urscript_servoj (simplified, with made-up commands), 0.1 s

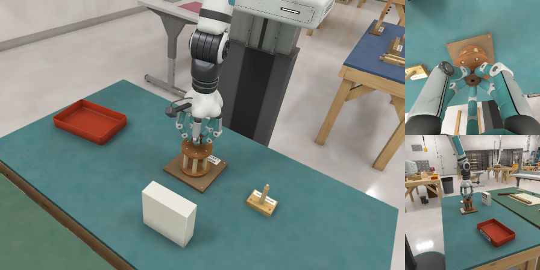R joints -7 48 113 0 19 169, 519 58 128, 0 0 -100, -95 -31 0, 24, tips 0 -20 145, 19 -6 145, 11 17 144, -11 16 144, -18 -6 144. Torso joints 807. Camera 1054 316 617, -70 -32 -63, -49 87 10
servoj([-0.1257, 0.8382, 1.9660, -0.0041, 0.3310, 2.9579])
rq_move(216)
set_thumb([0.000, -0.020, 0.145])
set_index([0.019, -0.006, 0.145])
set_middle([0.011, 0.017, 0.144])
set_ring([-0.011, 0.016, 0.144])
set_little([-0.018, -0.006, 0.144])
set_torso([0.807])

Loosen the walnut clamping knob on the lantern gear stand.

servoj([-0.1256, 0.8346, 1.9699, -0.0034, 0.3313, 2.6867])
rq_move(241)
set_thumb([0.000, 0.007, 0.126])
set_index([-0.017, 0.006, 0.116])
set_middle([-0.009, -0.014, 0.116])
set_ring([0.009, -0.014, 0.116])
set_little([0.018, 0.006, 0.115])
